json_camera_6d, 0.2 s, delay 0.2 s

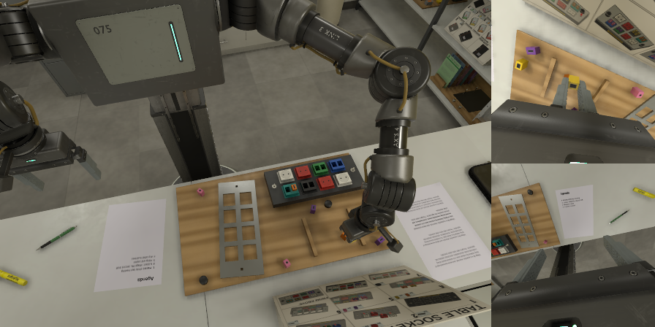R -379 33 604, 5 55 84, -98 20 -7, 110. L 318 215 831, 5 55 83, -93 34 -17, 19. Base. Camera 935, -4 -55 -84
{"right": {"position": [-0.379, 0.033, 0.604], "rotation": [0.204, 0.815, -0.542, -0.978, 0.195, -0.074], "gripper": 0.110}, "left": {"position": [0.318, 0.215, 0.831], "rotation": [0.375, 0.763, -0.527, -0.926, 0.340, -0.166], "gripper": 0.019}, "base": [0.000, 0.000, 0.000]}

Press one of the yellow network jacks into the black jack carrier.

{"right": {"position": [-0.379, 0.033, 0.604], "rotation": [0.204, 0.815, -0.543, -0.978, 0.195, -0.075], "gripper": 0.110}, "left": {"position": [0.276, 0.146, 0.863], "rotation": [0.777, 0.506, -0.374, -0.627, 0.671, -0.396], "gripper": 0.009}, "base": [0.000, 0.000, 0.000]}
